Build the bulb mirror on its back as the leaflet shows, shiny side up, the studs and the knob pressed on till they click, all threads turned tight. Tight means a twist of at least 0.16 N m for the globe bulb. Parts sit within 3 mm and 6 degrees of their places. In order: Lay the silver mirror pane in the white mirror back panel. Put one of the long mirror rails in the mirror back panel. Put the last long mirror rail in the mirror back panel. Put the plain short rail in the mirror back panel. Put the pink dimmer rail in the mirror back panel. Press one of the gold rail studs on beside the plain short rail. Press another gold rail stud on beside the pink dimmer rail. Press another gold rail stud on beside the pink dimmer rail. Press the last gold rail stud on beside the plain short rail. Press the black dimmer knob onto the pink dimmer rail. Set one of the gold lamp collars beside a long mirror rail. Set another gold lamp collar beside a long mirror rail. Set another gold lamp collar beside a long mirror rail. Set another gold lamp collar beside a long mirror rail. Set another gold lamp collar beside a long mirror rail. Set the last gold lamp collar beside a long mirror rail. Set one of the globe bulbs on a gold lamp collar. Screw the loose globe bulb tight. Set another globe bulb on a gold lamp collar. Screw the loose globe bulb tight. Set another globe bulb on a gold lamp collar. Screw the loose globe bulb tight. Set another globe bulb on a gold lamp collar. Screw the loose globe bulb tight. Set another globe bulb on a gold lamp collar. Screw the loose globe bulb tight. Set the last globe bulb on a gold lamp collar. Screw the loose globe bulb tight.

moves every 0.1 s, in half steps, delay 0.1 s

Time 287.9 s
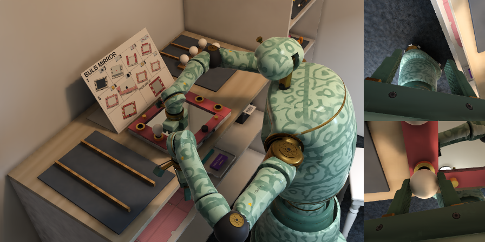C543 R482790541500600500558500581042e519736603 L490775468499600500474500596072e521734405

R500500500501622497500
R501502502501622497500
R501502502502620496500
R501502502502614496500
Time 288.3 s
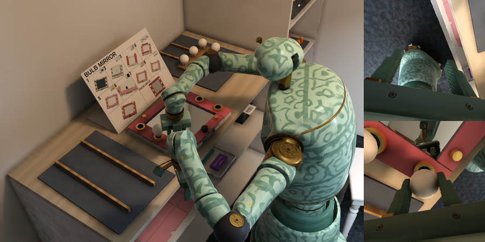C543 R482790541499600500600501504042e519742603 L490775468499600500474500596072e521734405

R503502501501572497500
R503502501500526496500
hold
hold
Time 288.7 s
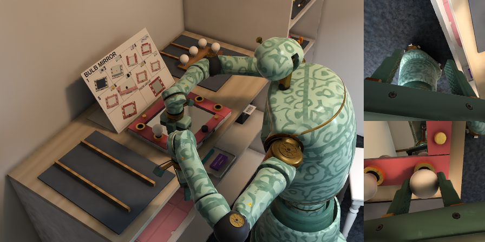C543 R482790541499600500588501452042e519745603 L490775468499600500474500596072e521734405

R503502501498482497510
R501500502498460497500
R501500502499426498500
R502498499499396498500
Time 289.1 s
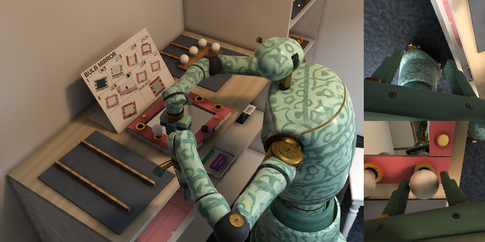C543 R482790541499600500593501463052e519744603 L489775468499600500474500596072e521734405

R503498498500382500500
R502498499498378501500
R500498500498378501500e501482502
R500498500498380501500
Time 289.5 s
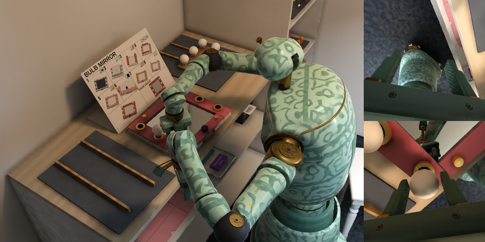C543 R482791541500600501590500544052e519738603 L489775468499600500474500596072e521734405

R502498499498378501500
R500496500498380501500
R500498500498380501500
R500498500498378501500
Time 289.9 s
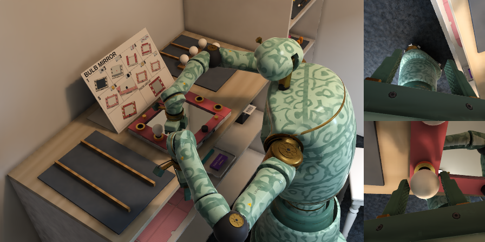C543 R482790541500600501522499598052e519734603 L489775468499600500474500596072e521734405

R503498501498380501500
R502498499498380501500
R500498500498378501500
R500498500498378501500
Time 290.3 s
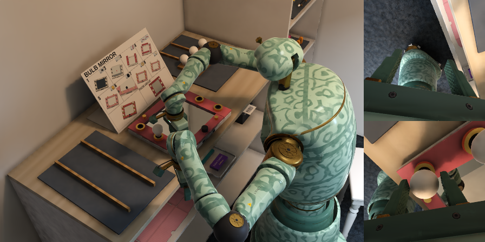C543 R482790541500600500437500578052e520730602 L489775468499600500474500596072e521734405

R502498499498380501500
R502498499498380501500
R502498499498380501500
R500498500498378501500
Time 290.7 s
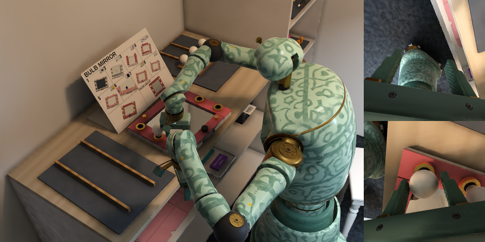C543 R482790541500600500400500499052e520726602 L489775468499600500474500596072e521734405

R500498500498378501500
R502498499498378501500
R503498501498380501500
R501498502498388501500
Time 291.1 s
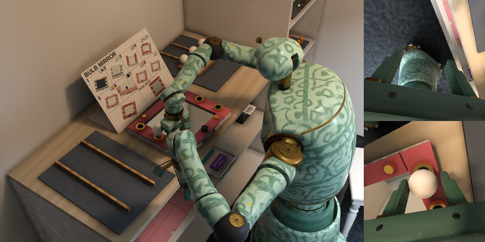C543 R482790541500600500439500421052e521724601 L489775468499600500474500596072e521734405

R500498500500430500500
hold
hold
hold
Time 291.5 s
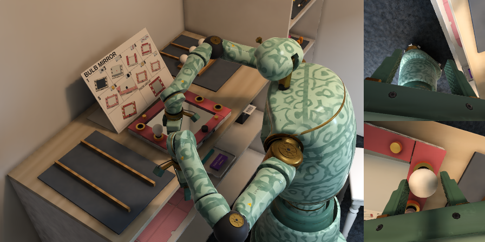C543 R482790541501600500488500401052e521723601 L489775468499600500474500596072e521734405

R503500501500516500495
R503500501500538500500
R500500500500572500500e499512506
R500500500502602499495
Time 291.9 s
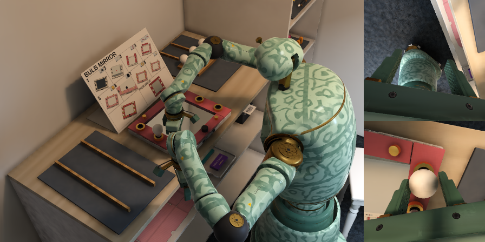C543 R482790541501600500475500403047e521723601 L489775468499600500474500596072e521734405

R502500499502616499500
R501500497502618499495
R501498497500618500500
R501500497502618499495
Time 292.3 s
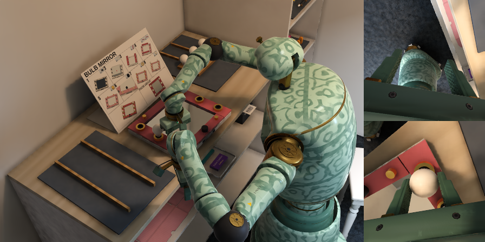C543 R482790541500600500413500451043e521725602 L490775468499600500474500596072e521734405

R501500497502618499500e497518502
R501500497502618499500
R501500497499618498500
R499500498499618498500
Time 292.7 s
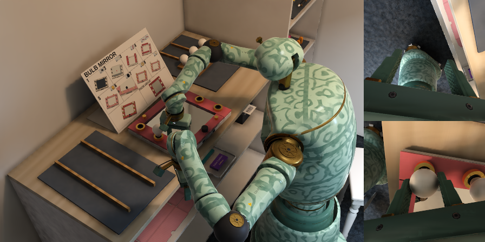C543 R482790541499600501407499536043e520728602 L490775468499600500474500596072e521734405

R499500498499618498500
R499500498499618498500
R499500498499618498500
R499500498499620498500e497524499
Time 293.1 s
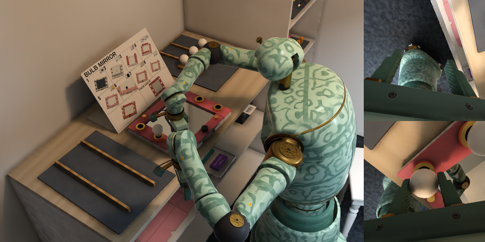C543 R482790541500600501467499595043e520731603 L490775468499600500474500596072e521734405

R499500498502620499500
R498500501502618499500
R498500501502620499500
R498500501502620499500
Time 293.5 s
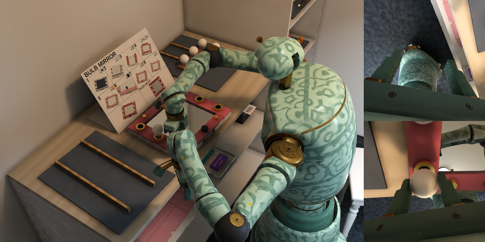C543 R482790541500600500552500586043e519735603 L490775468499600500474500596072e521734405

R499500503503618498500e498528497
R501500502503612498500
R501500502502570496500
R501500502501528497500
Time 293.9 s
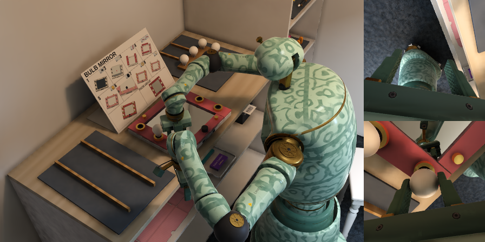C543 R482790541499600500599501517043e519741603 L490775468499600500474500596072e521734404

hold
hold
R501500502501500497516
hold
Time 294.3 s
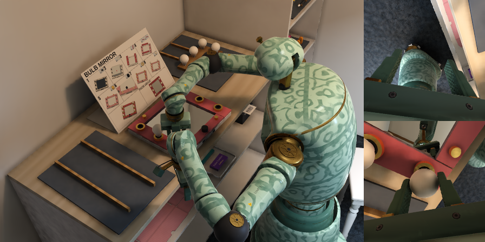C543 R482790541499600500600501505043e519742603 L490775468499600500474500596072e521734405

hold
hold
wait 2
R500496500
R502480499
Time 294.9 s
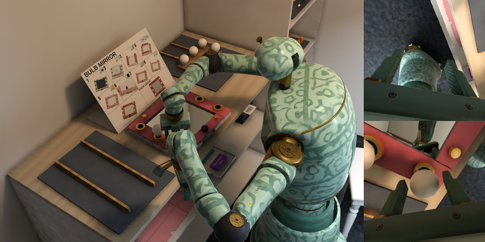C543 R482791541500600500600500505059e519741603 L489775468499600500474500596072e521734405

R502462503
R507448522500496500500
R515444547500490500500
R524460579498480501500
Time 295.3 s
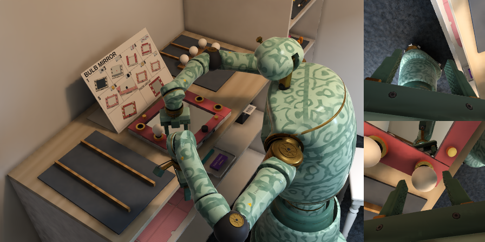C543 R482784543500600501600500506059e520737604 L489775468499600500474500596072e521734405

R531484606498472501500
R535498620500464500500
R536502621502460499500
R536502621502456499500
